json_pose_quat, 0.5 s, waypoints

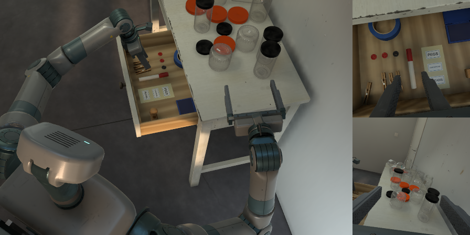R 624 -202 1082, 82 53 -19, 56 -82 15, 128. L 733 266 783, 21 -22 -95, -70 -71 1, 45. Camera -58 -324 2012, 44 24 -87, 52 -85 3
{"right": {"position": [0.624, -0.202, 1.082], "rotation": [0.133, -0.722, -0.274, -0.621], "gripper": 0.128}, "left": {"position": [0.733, 0.266, 0.783], "rotation": [0.062, 0.914, -0.375, 0.141], "gripper": 0.045}}

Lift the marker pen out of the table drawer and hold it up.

{"right": {"rotation": [0.133, -0.722, -0.274, -0.622]}, "left": {"position": [0.743, 0.258, 0.711], "rotation": [0.061, 0.914, -0.374, 0.146]}}
